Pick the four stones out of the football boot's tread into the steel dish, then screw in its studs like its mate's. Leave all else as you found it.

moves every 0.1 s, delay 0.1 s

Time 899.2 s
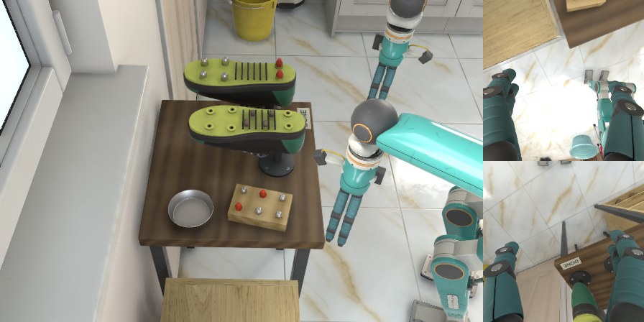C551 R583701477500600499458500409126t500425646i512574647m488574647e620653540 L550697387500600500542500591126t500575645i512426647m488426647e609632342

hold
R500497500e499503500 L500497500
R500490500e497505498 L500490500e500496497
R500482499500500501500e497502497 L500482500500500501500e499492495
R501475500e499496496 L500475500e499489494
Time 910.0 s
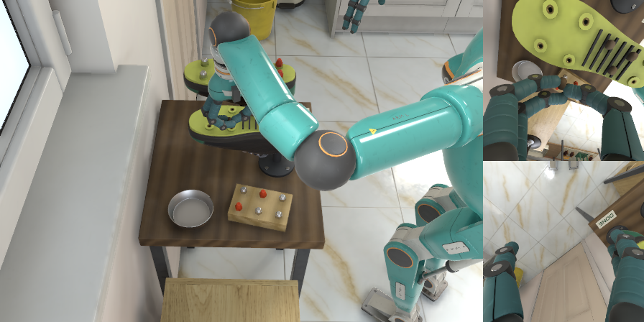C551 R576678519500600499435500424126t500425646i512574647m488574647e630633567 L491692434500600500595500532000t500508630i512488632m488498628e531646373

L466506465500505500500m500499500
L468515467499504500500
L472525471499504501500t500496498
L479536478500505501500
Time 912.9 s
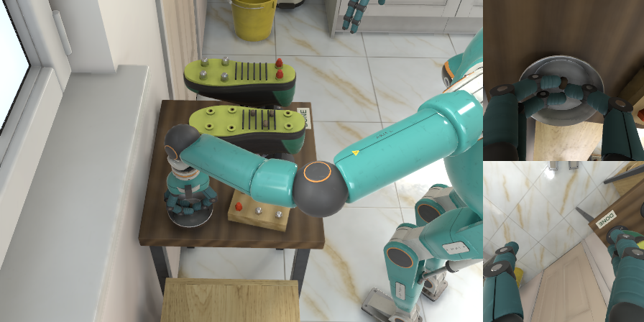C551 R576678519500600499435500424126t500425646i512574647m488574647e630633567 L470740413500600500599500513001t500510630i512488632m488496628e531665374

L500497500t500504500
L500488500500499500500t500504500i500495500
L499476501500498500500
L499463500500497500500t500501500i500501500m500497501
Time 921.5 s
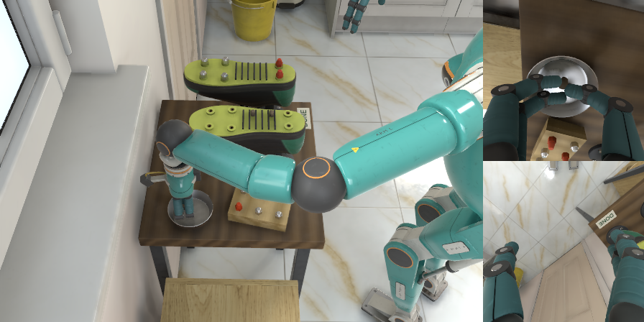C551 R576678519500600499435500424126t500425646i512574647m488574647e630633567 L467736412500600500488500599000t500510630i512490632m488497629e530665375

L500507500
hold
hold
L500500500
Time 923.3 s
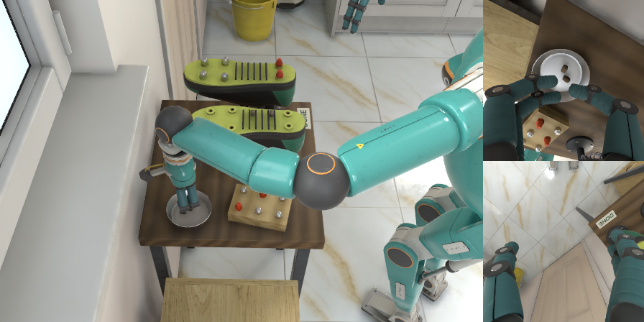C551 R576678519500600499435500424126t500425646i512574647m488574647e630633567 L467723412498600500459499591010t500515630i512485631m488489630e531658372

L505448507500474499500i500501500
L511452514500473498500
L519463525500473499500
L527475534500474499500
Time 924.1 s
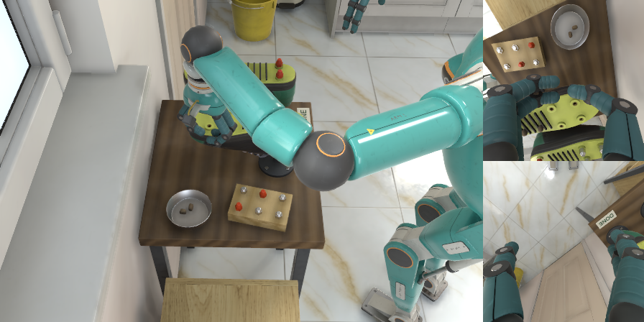C551 R576678519500600499435500424126t500425646i512574647m488574647e630633567 L482694431499600499407499536009t500514629i512487631m488488630e530648374

L533501541500473500500
L532500540500473500500
L528501535501473499500
L523502528501474499500
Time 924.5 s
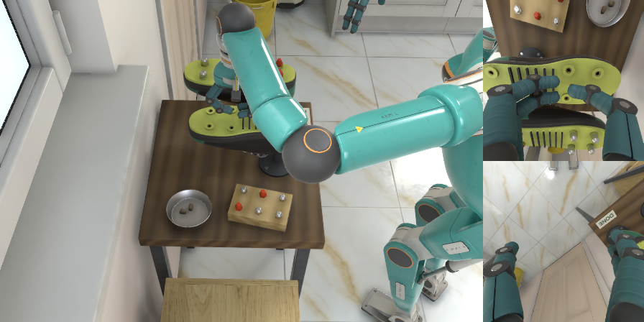C551 R576678519500600499435500424126t500425646i512574647m488574647e630633567 L497694448499600500400499497009t500514629i512487631m488488630e526652382

L515506519500478500500
L508509510500484500500
L503507504500491499500
L501503501
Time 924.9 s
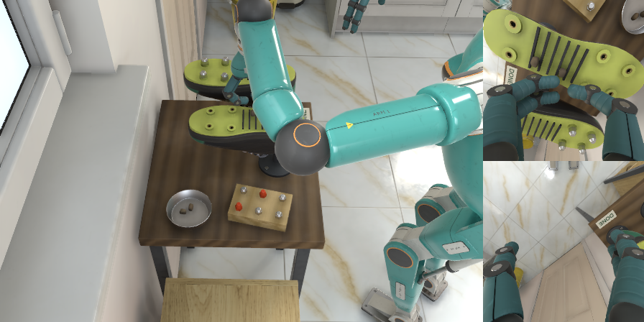C551 R576678519500600499435500424126t500425646i512574647m488574647e630633567 L504696457499600500406499466009t500514629i512487631m488488630e524655387

hold
hold
L500506498
L501512497
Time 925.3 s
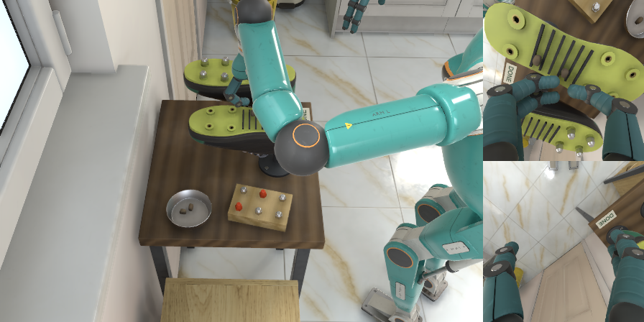C551 R576678519500600499435500424126t500425646i512574647m488574647e630633567 L504697457500600500407500463009t500514629i512487631m488488630e524656388

L501513497
L501510498
L500507499
L500505499
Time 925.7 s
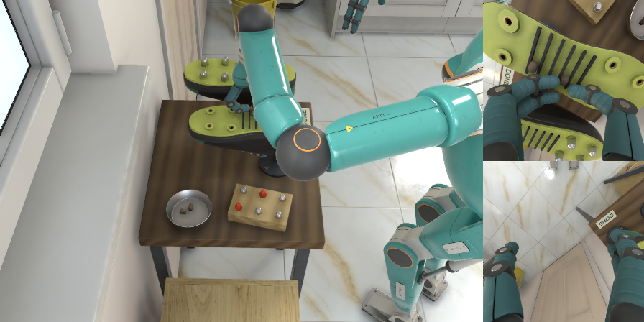C551 R576678519500600499435500424126t500425646i512574647m488574647e630633567 L504702456500600500407500463009t500514629i512487631m488488630e525657386

L500503500
hold
hold
L500501500t500496500i500505500m500504500
hold
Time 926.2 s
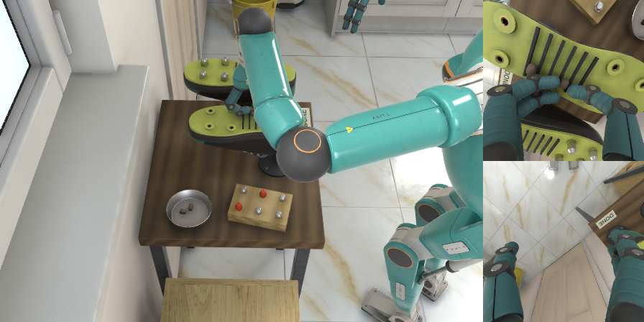C551 R576678519500600499435500424126t500425646i512574647m488574647e630633567 L504703456500600500407500463008t500514629i512488630m488488630e525658386

Lt500496500m500504500
Lt500501500i500499500m500504500
Lm500504500
Lt500497498i500504498m500502499
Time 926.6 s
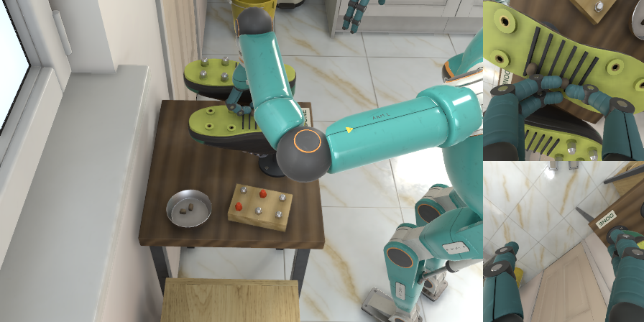C551 R576678519500600499435500424126t500425646i512574647m488574647e630633567 L504703456500600500407500463002t500511629i512490630m488493630e525658386

Lt500492496i500508497m500504497
Lt500488493i500511495m500507495
Lm500506496
Lt500488493i500512494m500505498
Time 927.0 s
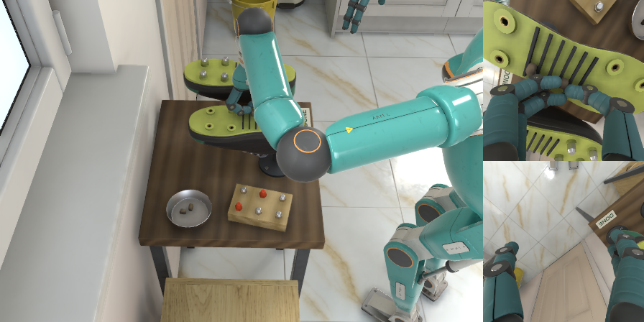C551 R576678519500600499435500424126t500425646i512574647m488574647e630633567 L504703456500600500407500463000t500510629i512490630m488499627e525658386

L500500500i500513494
L500499500
L501497500t500488492i500514493
L501495500
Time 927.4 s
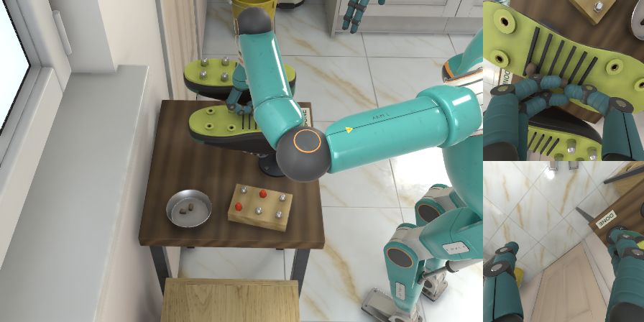C551 R576678519500600499435500424126t500425646i512574647m488574647e630633567 L504702456500600500407500463000t500510629i512489631m488500627e525658386

L501494500
L500491500
L499492500
hold
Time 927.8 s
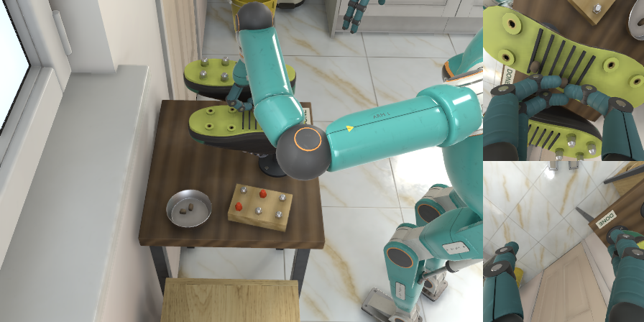C551 R576678519500600499435500424126t500425646i512574647m488574647e630633567 L504699456500600500407500463000t500509630i512489631m488500627e525657386

L500500500
hold
hold
L498489498t500490493i500513493m500502499
L495479493t500491495i500512494m500501500e501481496
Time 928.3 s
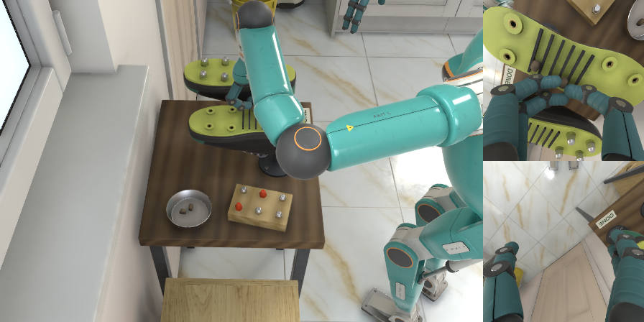C551 R576678519500600499435500424126t500425646i512574647m488574647e630633567 L504699456500600500407500463000t500509630i512489631m488500627e525656386

L486481480t500493496i500510495m500500501e506474484
L477490467m500499500e510477477
L472497460t500494496m500499500e512484475
L472500459t500495497i500509496
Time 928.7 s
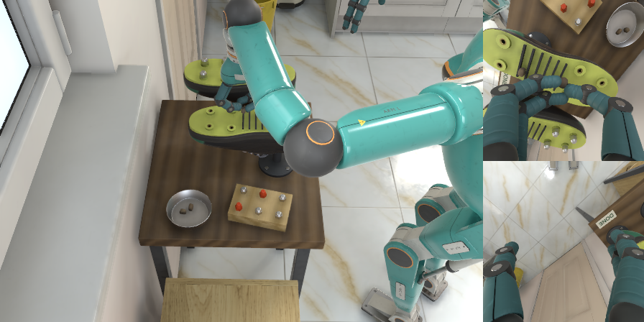C551 R576678519500600499435500424126t500425646i512574647m488574647e630633567 L497692446500600500407500463000t500509630i512489632m488499628e527648380

L472500459m500499501
L471499459i500508496
L471501458
L472504459t500495497
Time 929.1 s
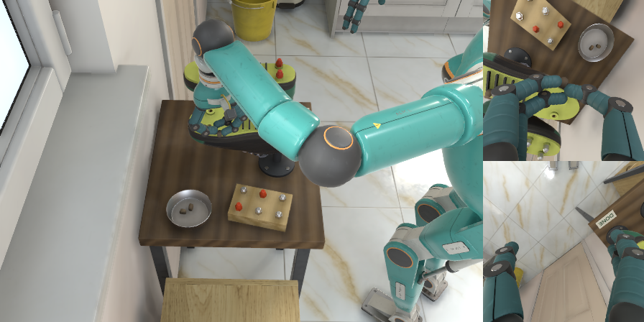C551 R576678519500600499435500424126t500425646i512574647m488574647e630633567 L485692428501600500407501463000t500510630i512490632m488498629e532642372

L473512460m500499500
L475521463
L480532471
L486540480
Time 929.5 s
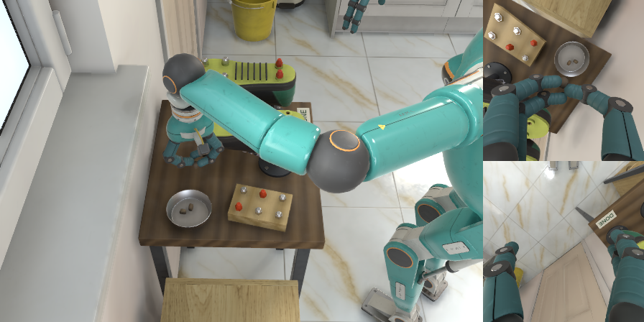C551 R576678519500600499435500424126t500425646i512574647m488574647e630633567 L474698411501600500407501463000t500510630i512490632m488497629e534641369

L493546489
L497547496
L499543499
L501538500
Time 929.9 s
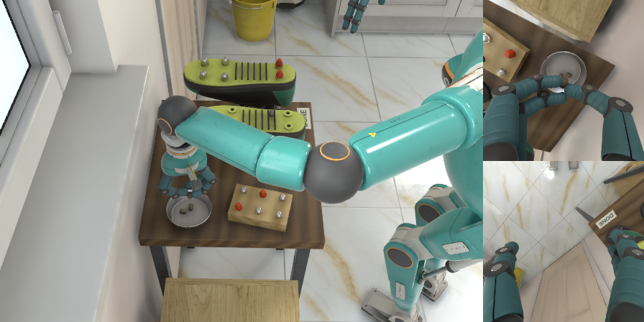C551 R576678519500600499435500424126t500425646i512574647m488574647e630633567 L470718407500600500407500463000t500510630i512490632m488497629e533648369

L501529500
L500521500
L500511500
hold
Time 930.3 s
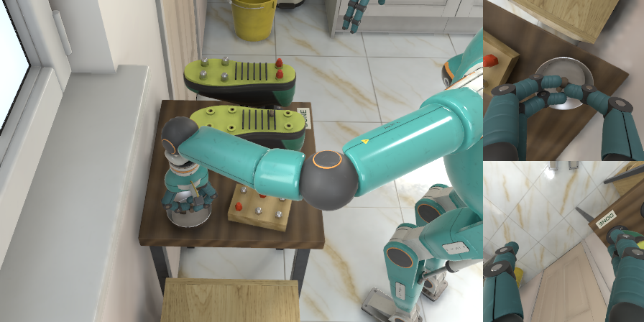C551 R576678519500600499435500424126t500425646i512574647m488574647e630633567 L470729407500600500407500463000t500510630i512490632m488497629e533654369

hold
hold
L499508501
L498516501
L499519501
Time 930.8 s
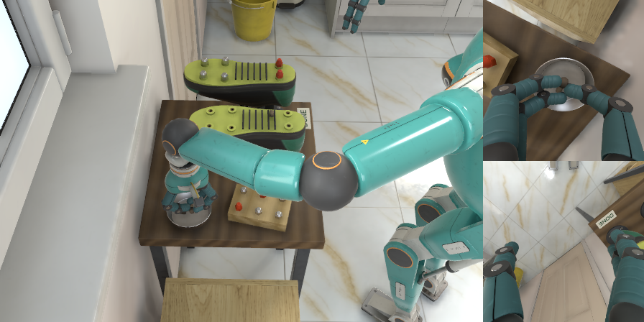C551 R576678519500600499435500424126t500425646i512574647m488574647e630633567 L470730407500600500407500463000t500510630i512490632m488497629e532655370

L500515500
L500511500
L500506499
L500503500
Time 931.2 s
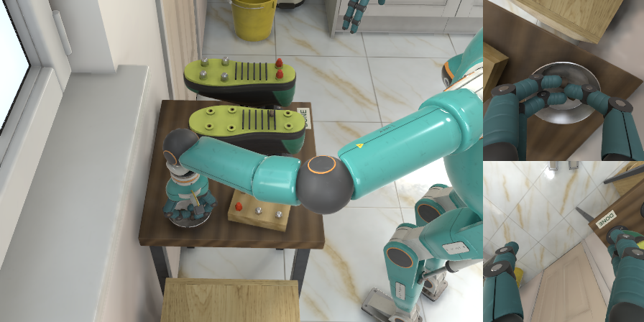C551 R576678519500600499435500424126t500425646i512574647m488574647e630633567 L470737408500600500407500463000t500510630i512490632m488497629e532659371

hold
hold
hold
Lt500498498i500504498
L500500500500501500500t500501500i500501500
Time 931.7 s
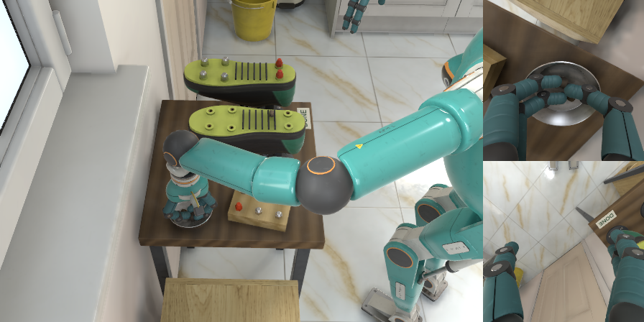C551 R576678519500600499435500424126t500425646i512574647m488574647e630633567 L470738408500600500407500463000t500510630i512490632m488497629e532660371

Lt500502500i500498500m500498500
L500500499500501500500t500503500i500497500m500497500
L500499500500502500500t500504500i500495500m500495500
L500497500
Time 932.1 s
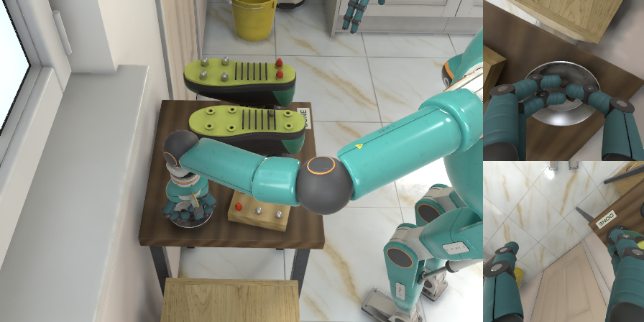C551 R576678519500600499435500424126t500425646i512574647m488574647e630633567 L470738408500600500407500464002t500512630i512489632m488496629e532660371

L500487500t500503500i500496500
L500476500t500501500
L499463500i500501500m500496501
L500454500t500499499i500502499
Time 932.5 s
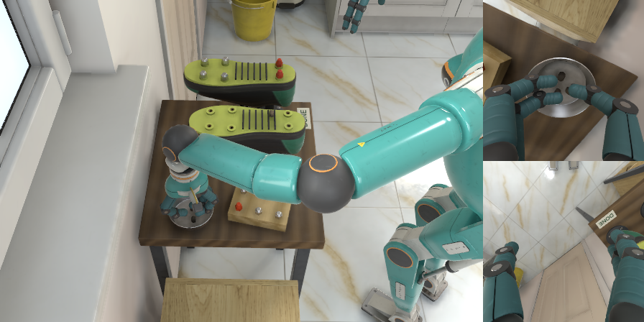C551 R576678519500600499435500424126t500425646i512574647m488574647e630633567 L470732407500600500406500466010t500515630i512484632m488492629e532656370

L500449500i500503499m500496501
L501449502m500498501
L505450506500499500500
L510453512m500499501
